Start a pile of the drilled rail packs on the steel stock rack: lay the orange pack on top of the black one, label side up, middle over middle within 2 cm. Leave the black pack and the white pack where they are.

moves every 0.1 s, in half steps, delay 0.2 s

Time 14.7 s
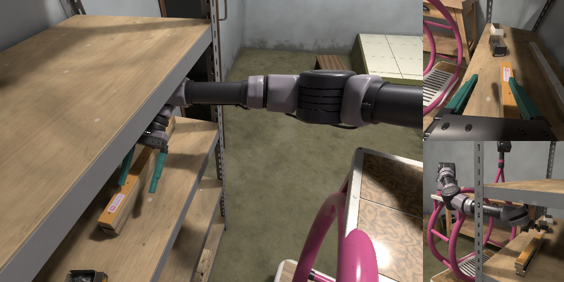C545 R447622328473552419404494529072e560584360

R559500473e561506525
R541500481e539490521
R524498488e522486515
R511498493e509492505
hold
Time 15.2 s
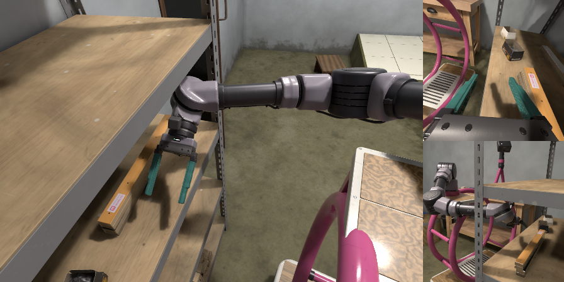C545 R460622322473552419404494529072e575585366

hold
hold
hold
hold
hold
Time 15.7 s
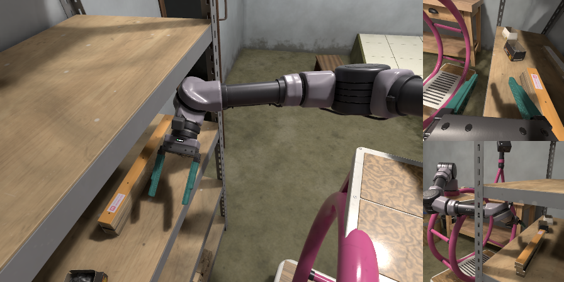C545 R461622322473552419404495528072e575585366

hold
hold
hold
hold
hold
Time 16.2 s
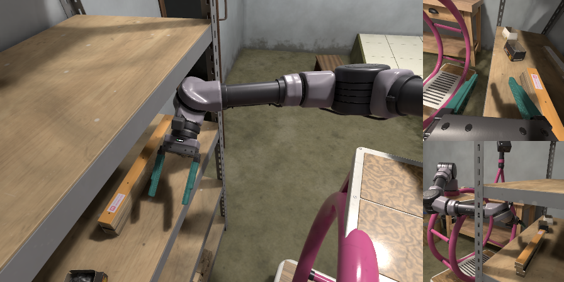C545 R461622322473552419404495528072e575585366

done
